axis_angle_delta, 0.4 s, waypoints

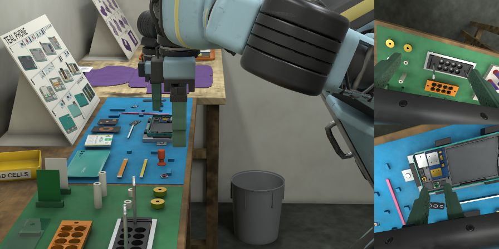R 487 -358 58, -1 0 -100, 0 100 0, 24. L 396 238 182, 1 -1 -100, -4 100 -1, 110. Base. Camera 346 1180 477, 4 -95 -29, -100 -4 0

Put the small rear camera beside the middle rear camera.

right position: 0.0 -4.6 -0.1; rotation: 0.00 0.00 -1.00 24.3; gripper: 1.8
left position: 0.0 0.0 0.0
base: 0.0 0.0 0.0
